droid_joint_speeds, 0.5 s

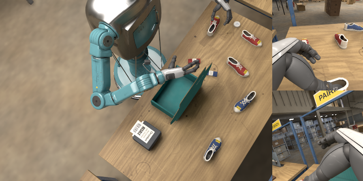R joints 37 48 -17 128 -96 41 -131, 450 -101 1174, -3 94 -35, 93 16 34, 96, tips 15 -12 123, 21 106 124, 4 106 125. L joints 1 92 -34 117 20 -3 108, 416 330 893, 12 -63 -76, -98 -18 -1, 61, tips 15 -10 125, 21 -85 126, 4 -86 125. Torso joints 308. Base. Camera 705 -594 2398, -28 19 -94, 80 59 -12

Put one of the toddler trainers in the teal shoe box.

[-0.01, 0.00, 0.00, 0.01, 0.00, 0.00, 0.00, 0.00, 0.000, 0.000, 0.000, 0.000, 0.000, 0.000, 0.000, 0.000, 0.000, 0.61, 0.01, -0.67, 0.01, 0.02, 0.10, -0.13, 0.36, 0.000, 0.000, 0.000, 0.000, 0.000, 0.000, 0.000, 0.000, 0.000, 0.001, 0.000, 0.000, 0.000]
